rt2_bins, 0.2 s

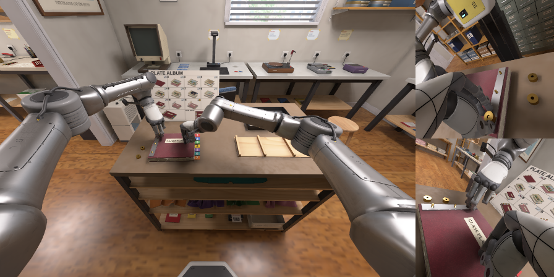R 635 108 43, 0 19 -98, 76 63 12, 0, tips 22 48 87, 18 54 135, 7 47 80, -11 44 72. L 688 259 52, 0 -1 -100, 76 65 0, 16, tips 15 -32 135, 26 -65 136, 7 -65 135, -11 -47 60. Base. Head 0 42. Camera 139 0 516, 74 0 -67, 0 -100 0

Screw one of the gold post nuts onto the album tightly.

0 128 128 128 128 128 128 255 128 128 128 128 128 128 128 128 128 128 128 128 128 128 128 128 128 216 206 128 131 128 128 124 128 128 126 128 128 128 128 128 128 128 128 128
